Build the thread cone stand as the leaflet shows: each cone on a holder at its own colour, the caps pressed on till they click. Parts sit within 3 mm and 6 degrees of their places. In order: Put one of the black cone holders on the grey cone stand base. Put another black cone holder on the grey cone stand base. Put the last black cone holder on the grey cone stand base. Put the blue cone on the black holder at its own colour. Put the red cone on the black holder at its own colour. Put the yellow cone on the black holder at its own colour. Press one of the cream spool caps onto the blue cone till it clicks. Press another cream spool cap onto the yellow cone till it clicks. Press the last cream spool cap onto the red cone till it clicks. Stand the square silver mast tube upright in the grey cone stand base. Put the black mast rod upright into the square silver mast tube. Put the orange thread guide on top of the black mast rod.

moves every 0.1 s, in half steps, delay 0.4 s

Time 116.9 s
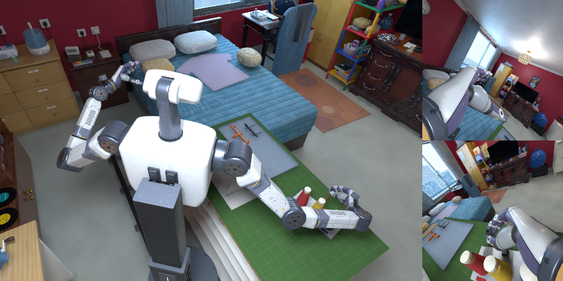C545 R660776438448549570580501559007t515534624i523555625m506556625r490540560l480537555e587738385 L421680543595517527518542411096t515512623i521394624m504394625r487393622l472396602e356732445

R502512500
R500512500
R500512500
R500512500
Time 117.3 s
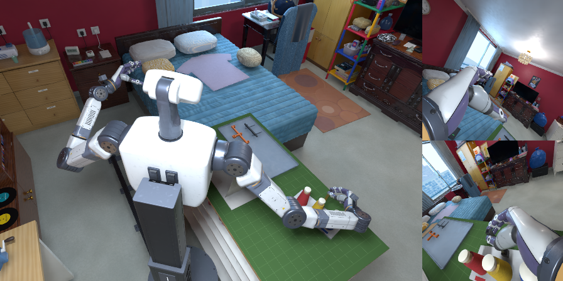C545 R660778438448549570580501559007t515534624i523555625m506556625r490540560l480537555e587738386 L421680543595517527518542411096t515512623i521394624m504394625r487393622l472396602e356732445

R500510500
hold
R500504498
hold
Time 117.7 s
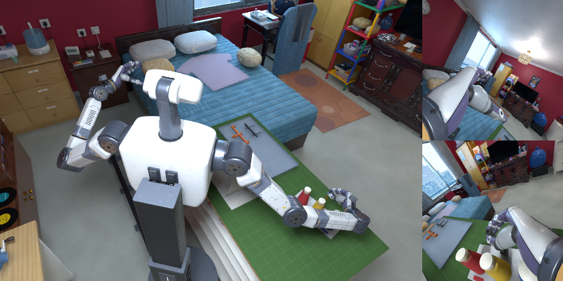C545 R660781438448549570580501559007t515534624i523555625m506556625r490540560l480537555e588737387 L421680543595517527518542411096t515512623i521394624m504394625r487393622l472396602e356732445

hold
hold
R500502500t501511497i499494498m500495498
Rt500502500i500499500m500499500
R500500500t500498500i500502500m500502500l500500501
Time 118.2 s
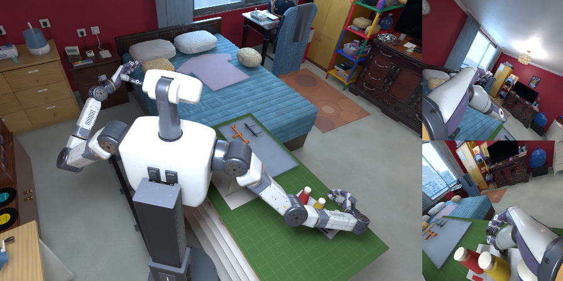C545 R660782438448549570580501559007t515533624i523555625m506556625r490540560l480537555e589736388 L421681543595517527518542411096t515512623i521394624m504394625r487393622l472396602e356732445

Rt500497500i500504500m500504500l500500501
R500498500t500493500i500511500m500510500r500500501
R500490500t500488500i500515500m500514500r500500502l500501501
R500462500t500492500i500511500
R500434502t500496500r500500502l500500501
R500434500r500500502l500500502
R498452500t500501500r500500502
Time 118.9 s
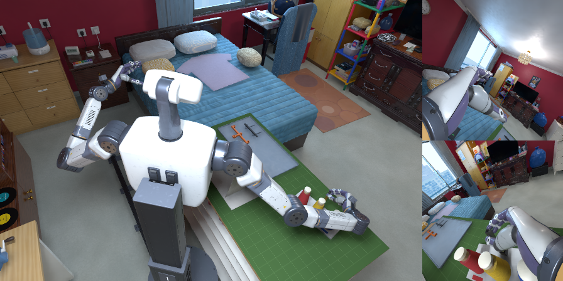C545 R660782438448550570580501559016t515530624i524560625m506560625r490540560l479537556e589737388 L421681543595517527518542411096t515512623i521394624m504394625r487393622l472396602e356732445

R500476500m501500500r500500502
Rr500500502l501501501
Rr500500502
hold
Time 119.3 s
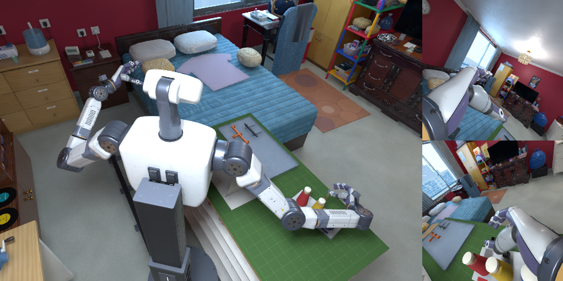C545 R660771438448550570580501559035t515522624i524571625m506572625r490540562l479538557e586738384 L421680543595517527518542411096t515512623i521394624m504394625r487393622l472396602e356732445

Rr500501501l500501501
B502502504
B509508515
R498500502 B519516530
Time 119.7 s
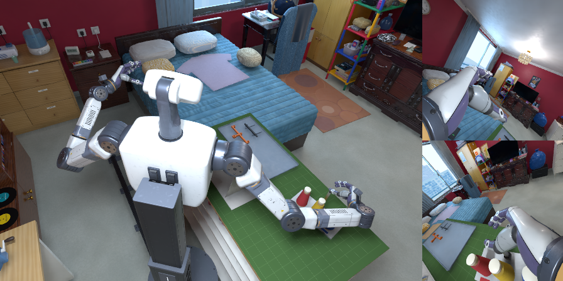C545 R660768438448550570580501559034t515522624i524571625m507572625r490540565l479538559e586738383 L421680543595517527518542411096t515512623i521394624m504394625r487393622l472396602e356732445

B529525546
B536530558
B543532566
B547531568
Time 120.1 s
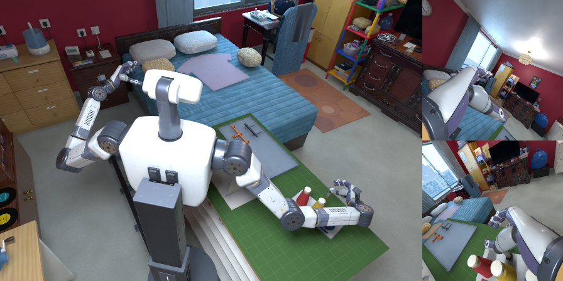C545 R659769442447549569579501561034t515522624i524571625m507572625r490540566l479539560e585738387 L419680542594517529520542411096t515512623i521394624m504394625r487393622l472396602e355732444

B549529568
B546525565
B540520556
B532513543
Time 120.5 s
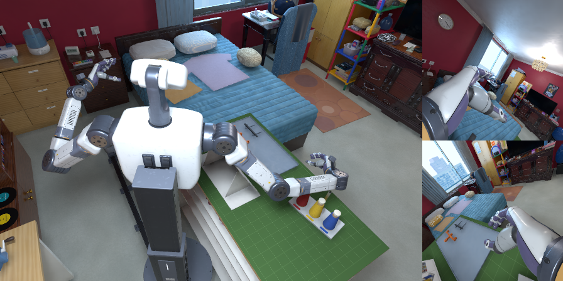C545 R639768490436549559568501573034t515522624i524571625m507572625r490541566l479539560e576738423 L385681550588517544534542416096t515512623i521394624m504394625r487393622l472396602e340732442

B522508529
B509503512
hold
hold
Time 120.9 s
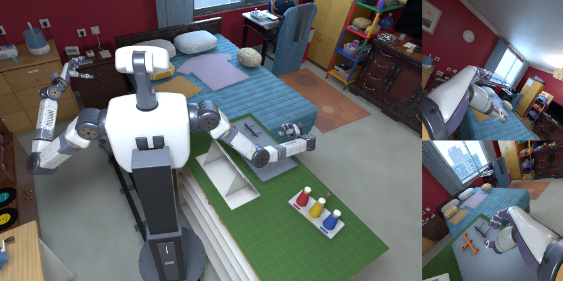C545 R610769543426550546553501585034t515523624i524571625m507572625r490541566l479539560e562738464 L350681554578517560549542424096t515512623i521394624m504394625r487393622l472396602e326732438

hold
hold
hold
hold
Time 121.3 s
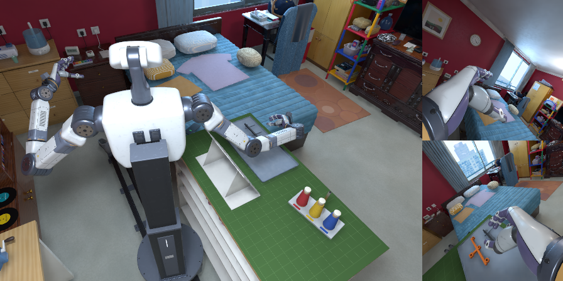C545 R602768557424550542548501587034t515523624i524571625m507572625r490541566l479539560e557738476 L341681554575517564553542426096t515512623i521394624m504394625r487393622l472396602e323732437

hold
hold
hold
hold
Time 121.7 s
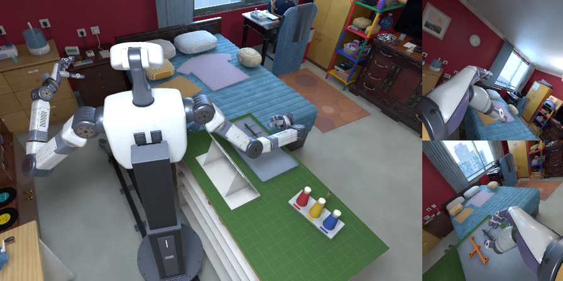C545 R602768556424550542549501587034t515523624i524571625m507572625r490541566l479539560e557738475 L341681553575517564553542426096t515512623i521394624m504394625r487393622l472396602e323732437

R481496530493504493500t500502500i500499500
R463494555483508483500t501507499i500496500m500497500r500500498l500500498
R453502569468512469500t500502500i500498500m500499500r500499500l500500499
R451514569456518457500t500499500i500501500l500499500
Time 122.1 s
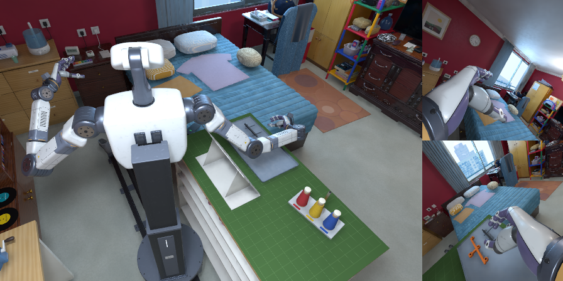C545 R602768556424549542549501587034t515523624i524571625m507572625r490541566l479539560e557738476 L342680552575517564553542426096t515512623i521394624m504394625r487393622l472396602e323732437

R451528567451522450500i500502500r500500501l500500501
R452542563450522448500
R459554558450522448500e497500539
R466566550450524448500
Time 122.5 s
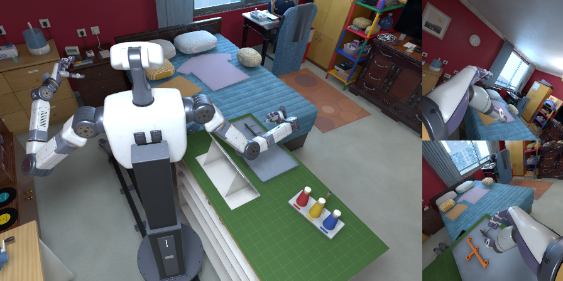C545 R597769565432563538553506584027t515527624i524568625m507570625r490540565l479539559e554742474 L342681553575517564553542426096t515512623i521394624m504394625r487393622l472396602e323732437

R473574543448524446500
R477578534448524446500
R481582530448524446500
R482584525453522449500
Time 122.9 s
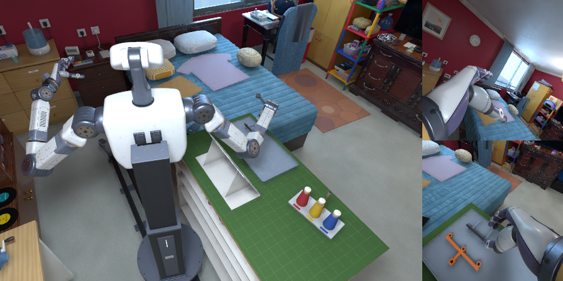C545 R588778577466592518568512572032t515524624i524570625m507571625r490540566l478539560e554742477 L342680553575517564553542426096t515512623i521394624m504394625r487393622l472396602e323732437

R487576518465514463500
R492562512480506479500
R496538503
hold
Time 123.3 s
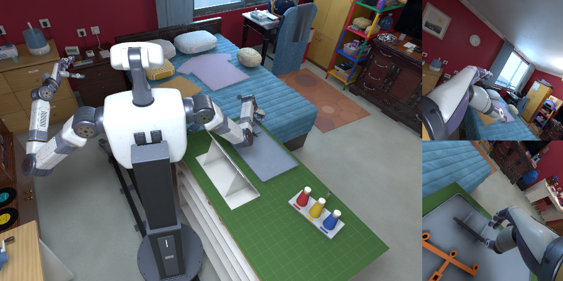C545 R584795584502599485583507555032t515524624i524570625m507571625r490540566l478539560e547742496 L342680553575517564553542426096t515512623i521394624m504394625r487393622l472396602e323732437

hold
hold
R500502500
R500510500498502500500t500505500i500495500m500496500
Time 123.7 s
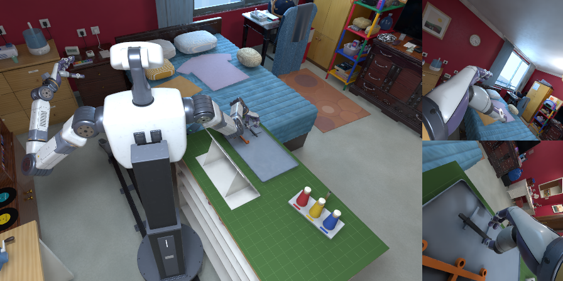C545 R583807587518593467587500549032t515524624i524570625m507571625r490540566l478539560e538741510 L342681553575517564553542426096t515512623i521394624m504394625r487393622l472396602e323732437

R500524500
R500532500i500495500m500496500
R500530500t500504500i500495500m500496500
R500522500i500495500m500496500
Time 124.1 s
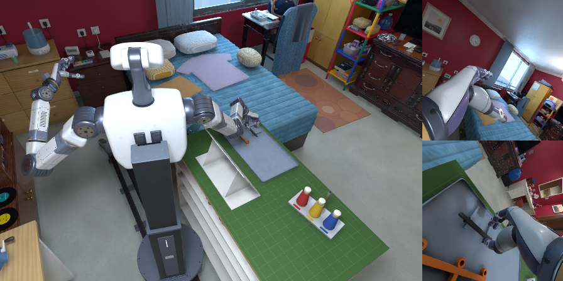C545 R583807586518593468587500549032t515524624i524570625m507571625r490540566l478539560e538741510 L342680553575517564553542426096t515512623i521394624m504394625r487393622l472396602e323732437

R500514500t500503500i500494500m500496500
R500506500t500503500i500494500m500495500
Rt500504500i500494500m500495500
Rt500504500i500494500m500495500
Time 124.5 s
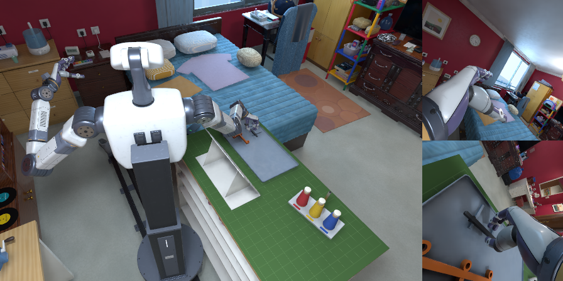C545 R583812586518592466588500548021t515529624i524564626m507566625r490540566l478539560e536741513 L342680553575517564553542426096t515512623i521394624m504394625r487393622l472396602e323732437

Rt500504500i500494500m500495500
R500502500t500499500i500499499m500495500
Rm500495500
R500502500t501507498i499495498m499499499
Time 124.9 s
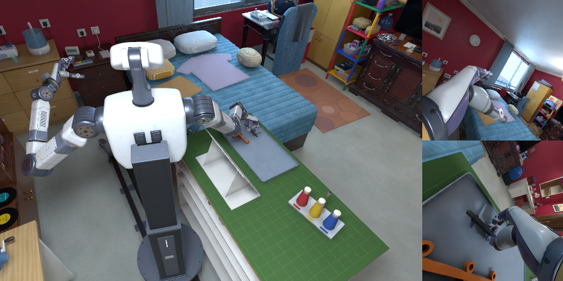C545 R583814586518593467588500548011t515533624i524557626m507560625r490540566l478539560e535741513 L342680553575517564553542426096t515512623i521394624m504394625r487393622l472396602e323732437

Rt501515496i498492498m499498498r500500497l501500497
Rt502520494i498490498m499496497
Rt502518494i498491497m500494497r500500497
Ri498490496r500500497l501500498
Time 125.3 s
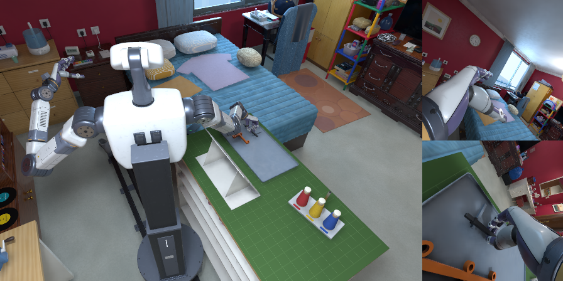C545 R583814586518593467588500548008t515532625i524555625m507555626r490540566l478539560e535741514 L342680553575517564553542426096t515512623i521394624m504394625r487393622l472396602e323732437

Rl502498499
Ri498492497
Rt503516495
Rl501499501
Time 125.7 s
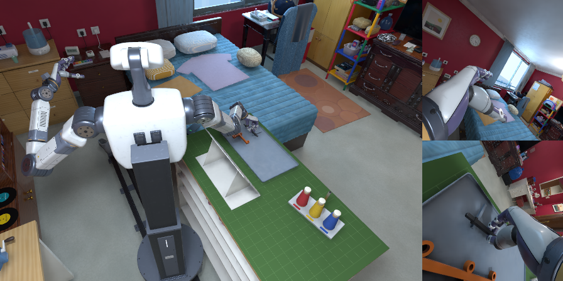C545 R583814586518593467588500548005t514535624i524554626m506556625r490540563l479539557e535741514 L342680553575517564553542426096t515512623i521394624m504394625r487393622l472396602e323732437

Rl501499501
hold
hold
hold
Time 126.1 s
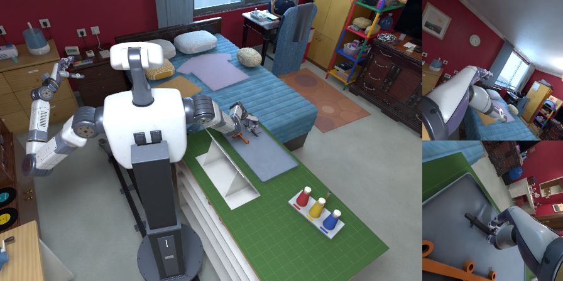C545 R583814586518593467588500548005t515535624i525554626m507556625r490540561l480537556e535741513 L342680553575517564553542426096t515512623i521394624m504394625r487393622l472396602e323732437

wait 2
R500488500
R506474497
R530458487
R558450472
R578444460500502498500
R584444455499504494500
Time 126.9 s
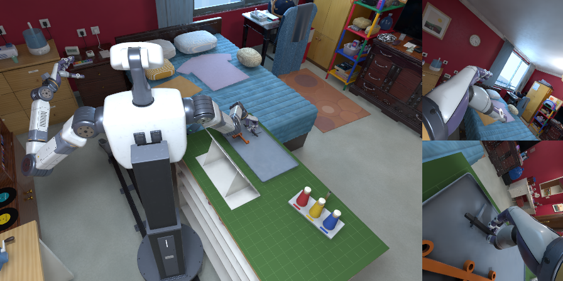C545 R583813586518593467588500548005t515535624i525554626m507556625r490540561l481537557e536741513 L342681553575517564553542426096t515512623i521394624m504394625r487393622l472396602e323732437

R584444455496510487500
R583440453492514475500
R578440448490520463500
R573444443492522455500
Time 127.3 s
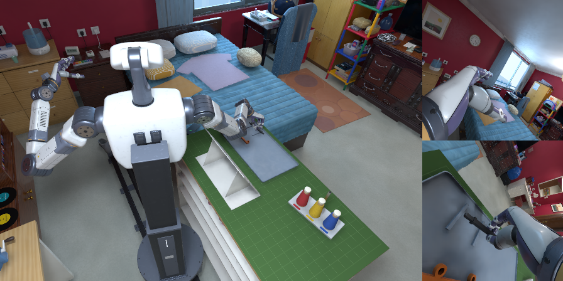C545 R593804581519592467588500548005t515535624i525554626m507556625r490540561l481537557e544740506 L342681553575517564553542426096t515512623i521394624m504394625r487393622l472396602e323732437

R570446437497520448500
R569446429503518447500
R564450422514514449500
R561452417522510450500e538488425
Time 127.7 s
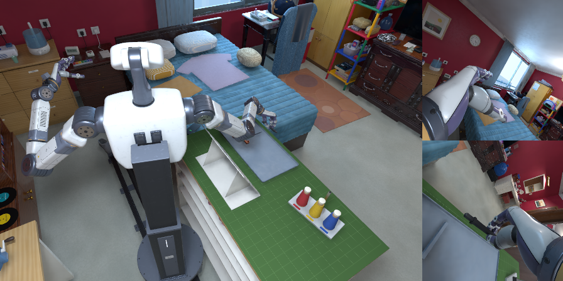C545 R611791571530587460591487540005t515535624i525554626m507556625r490540561l481537557e552736501 L342680553575517564553542426096t515512623i521394624m504394625r487393622l472396602e323732437

R554456410531504454500
R551456404540502461500
R548460399546498472500
R545460393551496477500
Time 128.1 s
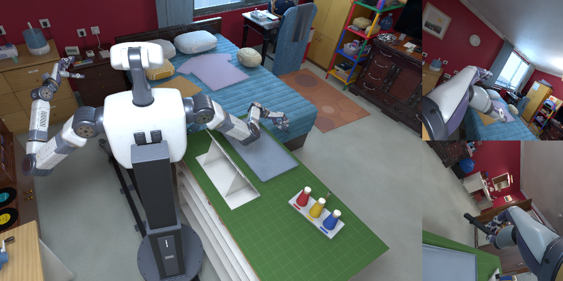C545 R626779556554572457584453526005t515535624i525554626m507556625r490540561l481537557e557735492 L342681553575517564553542426096t515512623i521394624m504394625r487393622l472396602e323732437

R540462390554496485500
R536466388555498489500e490482384
R533468387554500493500e479482390
R533468385556500497500e469484392
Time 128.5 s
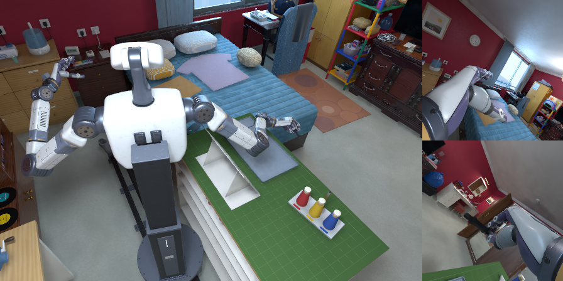C545 R638770537572564475568427508005t515535624i525554626m507556625r490540561l481537557e564731471 L342680553575517564553542426096t515512623i521394624m504394625r487393622l472396602e323732437

R533468387557500500500e460486397
R532468389555500503500
R533468387558502506500e434514422
R532470389556504507500e422536444
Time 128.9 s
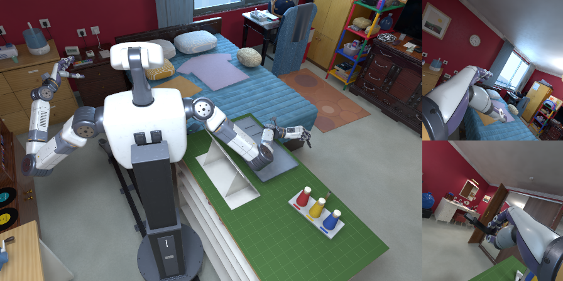C545 R645763515578562501561423480005t515535624i525554626m507556625r490540561l481537557e563727446 L342680553575517564553542426096t515512623i521394624m504394625r487393622l472396602e323732437

R531472385556506509500e422538459
R529474385555506511500e437522466
R527480386553506513500e457502465
R525486384553508513500e464498468
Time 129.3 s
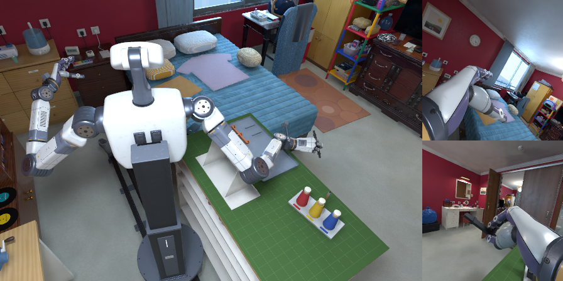C545 R652755493577558526563440451005t515535624i525554626m507556625r490540561l481537557e552726426 L342680553575517564553542426096t515512623i521394624m504394625r487393622l472396602e323732437

R519498383551508516500e470492469
R510510383547508516500e471490471
R498528393537506512500
R486544407526506508500
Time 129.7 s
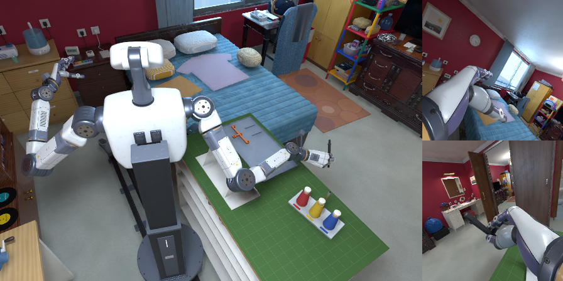C545 R658750469574550545564469430005t515535624i525554626m507556625r490540561l481537557e539731418 L342681553575517564553542426096t515512623i521394624m504394625r487393622l472396602e323732437

R478552433515504506500
R477546461
R485530484
R495512497
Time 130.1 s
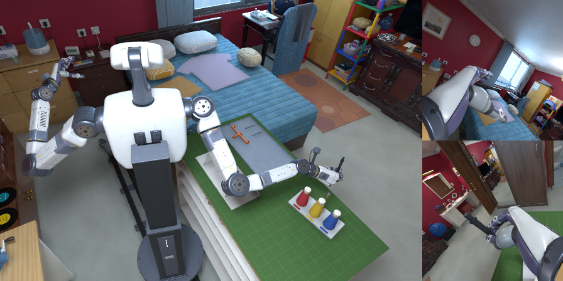C545 R661751446572540557562501421005t515535624i525554626m507556625r490540561l481537557e533729412 L342680553575517564553542426096t515512623i521394624m504394625r487393622l472396602e323732437

hold
hold
hold
R500502502
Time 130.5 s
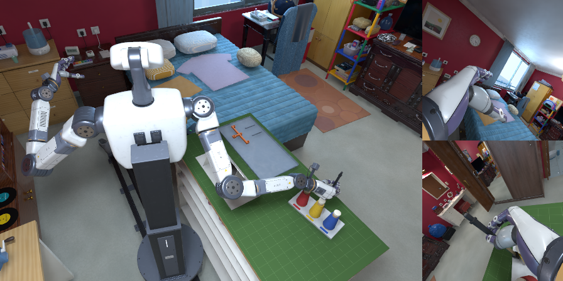C545 R656760436572538558560508420005t515535624i525554626m507556625r490540561l481537557e527731410 L342680553575517564553542426096t515512623i521394624m504394625r487393622l472396602e323732437

R503506504502504498500
R505510505503506495500
R505512505503504495500
R502510502502502498500
R500512500
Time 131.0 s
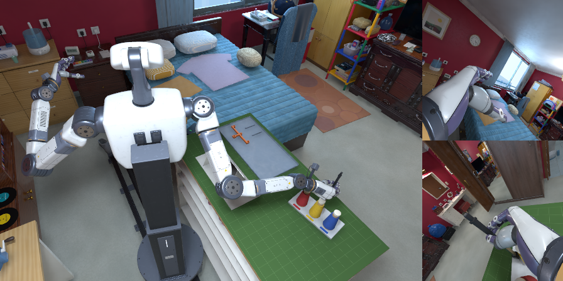C545 R657760436572538558560507420005t515535624i525554626m507556625r490540561l481537557e527731410 L342680553575517564553542426096t515512623i521394624m504394625r487393622l472396602e323732437

R500512500
R500512500
R500512500
R500512500
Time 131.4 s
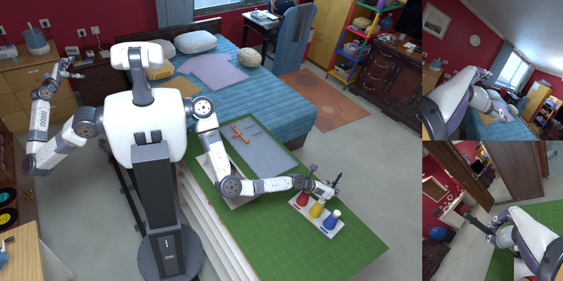C545 R657763437575535557558507419005t515535624i525554626m507556625r490540561l481537557e527736415 L342681553575517564553542426096t515512623i521394624m504394625r487393622l472396602e323732437

R500510500
R500510500
R500512500
R500512500
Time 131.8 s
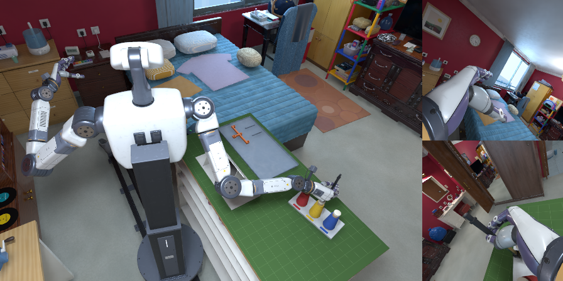C545 R657765437575535557558508419005t515535624i525554626m507556625r490540561l481537557e527737416 L342680553575517564553542426096t515512623i521394624m504394625r487393622l472396602e323732437

hold
hold
R500504500
hold
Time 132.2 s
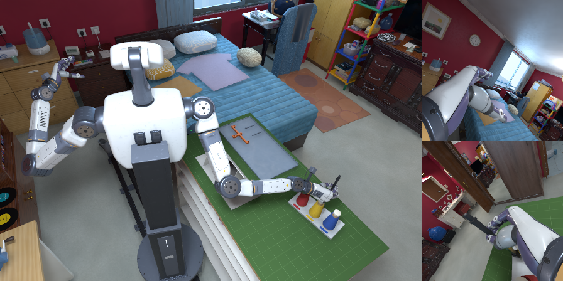C545 R657768437575535556558507419005t515535624i525554626m507556625r490540561l481537557e527738418 L342680553575517564553542426096t515512623i521394624m504394625r487393622l472396602e323732437

hold
Rt501508498i499496499m500497499l500500501
R500502498t499500500i500499500m500499500l500500501
R500500498t500498500i500502500m500502500l501500500
Rt500496499i500506500m500504499l501500500
R502498500t500491499i501516500m500511499r500500501l500501500
R498492498t500482500i499519499m500518500r500500502
R481466493t500487501i499515499m499514501r500501503
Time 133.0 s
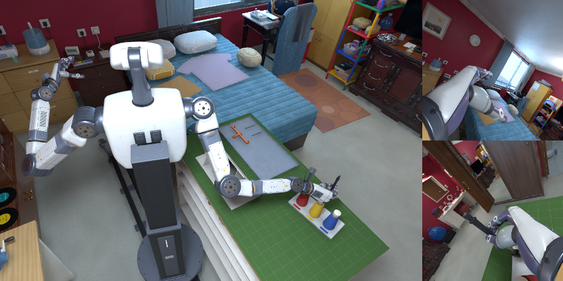C545 R657768437575535557558507419007t515534625i525555627m507557626r490540561l480537557e527739418 L342681553575517564553542426096t515512623i521394624m504394625r487393622l472396602e323732437

R458444489496496503500t500493500r500500503l500501501e467456439
R436440507491486508500e460430418
R422454532484474513500r500500502e465412415
R421480560476462516500l500501501e482408428
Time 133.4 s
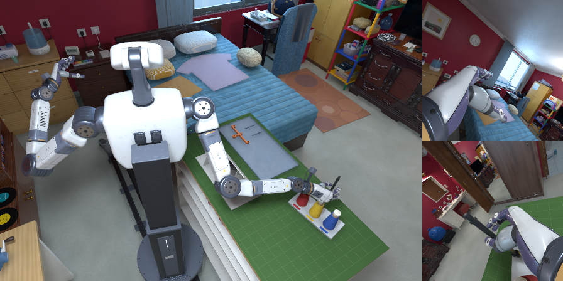C545 R657767437575535556558507419028t515525624i525568626m507567625r490540562l480537557e527738418 L342680553575517564553542426096t515512623i521394624m504394625r487393622l472396602e323732437

R428502577471452519500e500408443
R438520586471446519500e512432465
R444528587470444517500l500500501e516464485
R444530591469442511500e520484499
